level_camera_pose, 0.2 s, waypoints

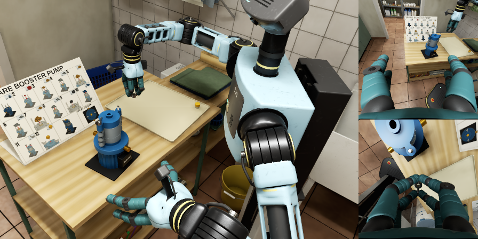R -126 609 917, 1 100 1, -46 0 89, 0, tips 19 -4 130, 19 8 131, -19 5 130, -19 -7 130. L -36 487 379, -56 43 71, 75 -8 65, 112, tips 19 66 131, 19 -66 131, -19 -66 131, -19 66 131. Base. Camera 1670, 5 62 78, 100 -8 0
R469652479501600501454500589000t500500500i500500500m500500500r500500500 L491622345444543571575492565112t500500500i500500500m500500500r500500500 B500500500

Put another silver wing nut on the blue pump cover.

R461651475500600501422499562000t499526483i500461469m500464471r500536471 L491622345444543571576492565112
